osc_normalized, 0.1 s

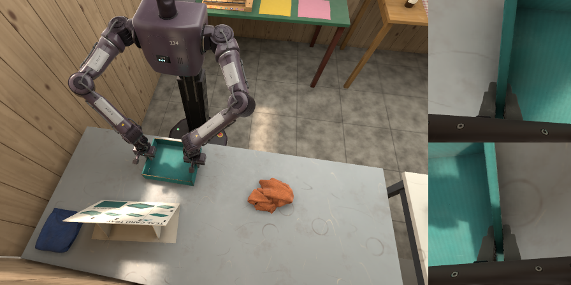R 450 -127 37, 0 -2 -100, 0 -100 2, 9. L 448 143 26, 0 2 -100, 0 -100 -2, 9. Base. Camera 924 356 1231, -46 -10 -88, -17 99 -3

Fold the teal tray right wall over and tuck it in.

[0.000, 0.000, -0.009, 0.000, 0.000, 0.000, 0.88, 0.000, 0.000, 0.000, 0.000, 0.000, 0.000, 1.00, 0.000, 0.000, 0.000]
